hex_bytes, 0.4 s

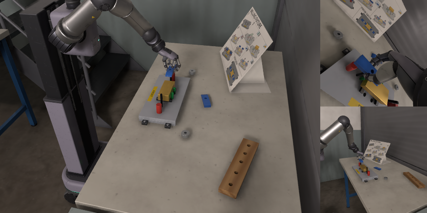R 26 706 1205, 0 100 0, 97 0 -26, 24, tips 14 19 104, 21 56 105, 6 56 105, -8 36 47. Base. Camera 1700, -2 61 79, 100 4 0

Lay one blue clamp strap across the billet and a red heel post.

7F87FE87E800800800E0B800800800800800800800800800800800800800800800
